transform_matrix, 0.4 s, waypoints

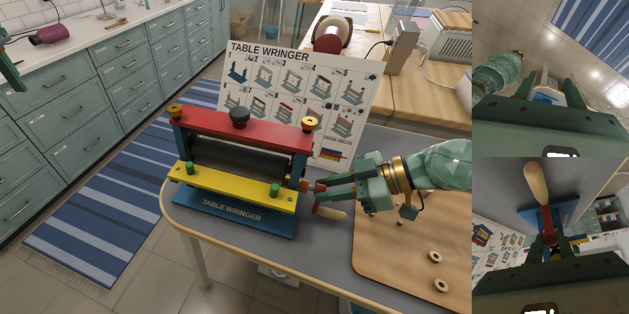R 492 -141 100, 14 78 -61, -98 18 1, 27. L 496 462 287, 0 1 -100, 100 5 0, 54. Base. Head 7 45. Camera 178 8 498, 70 8 -71, 12 -99 0
right matrix: -0.116 -0.984 0.138 0.492 -0.603 0.180 0.777 -0.141 -0.789 0.007 -0.614 0.100; gripper: 0.027
left matrix: -0.050 0.999 -0.004 0.496 0.999 0.050 0.010 0.462 0.010 -0.004 -1.000 0.287; gripper: 0.054
base: 0.000 0.000 0.000
head: 0.117 0.791

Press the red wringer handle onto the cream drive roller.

right matrix: -0.116 -0.984 0.136 0.495 -0.605 0.179 0.776 -0.127 -0.788 0.008 -0.616 0.099; gripper: 0.000
left matrix: -0.050 0.999 -0.005 0.496 0.999 0.050 0.009 0.463 0.009 -0.004 -1.000 0.287
base: 0.000 0.000 0.001
head: 0.118 0.791
